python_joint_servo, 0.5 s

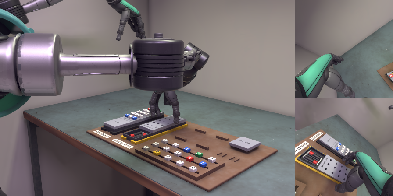R joints 100 39 -94 70 122 -65 -63, 605 -136 53, 0 -1 -100, 8 100 -1, 73, tips 14 0 124, 24 92 125, 6 85 126, -10 40 66, -22 39 59. L joints 116 24 -80 61 71 -80 37, 703 125 279, 0 0 -100, -100 0 0, 96, tips 15 12 123, 21 -106 124, 4 -106 125, -13 -107 122, -28 -104 102. Torso joints 179. Base. Camera -119 -800 378, 67 69 -26, 71 -70 -1
right.servo_j([1.745, 0.683, -1.636, 1.224, 2.137, -1.137, -1.102])
right.gripper.move(0.073)
right.move_thumb(0.014, 0.000, 0.124)
right.move_index(0.024, 0.092, 0.125)
right.move_middle(0.006, 0.085, 0.126)
right.move_ring(-0.010, 0.040, 0.066)
right.move_little(-0.022, 0.039, 0.059)
left.servo_j([2.023, 0.415, -1.398, 1.066, 1.246, -1.400, 0.647])
left.gripper.move(0.096)
left.move_thumb(0.015, 0.012, 0.123)
left.move_index(0.021, -0.106, 0.124)
left.move_middle(0.004, -0.106, 0.125)
left.move_ring(-0.013, -0.107, 0.122)
left.move_little(-0.028, -0.104, 0.102)
torso.move(0.179)
base.move(0.000, 0.000, 0.000)

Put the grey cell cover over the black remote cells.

right.servo_j([1.842, 0.887, -1.760, 1.457, 1.933, -0.863, -0.528])
right.gripper.move(0.067)
right.move_thumb(0.015, 0.006, 0.125)
right.move_index(0.024, 0.088, 0.125)
right.move_middle(0.006, 0.088, 0.126)
right.move_ring(-0.009, 0.040, 0.066)
right.move_little(-0.021, 0.039, 0.060)
left.servo_j([2.021, 0.418, -1.399, 1.069, 1.246, -1.398, 0.648])
torso.move(0.180)
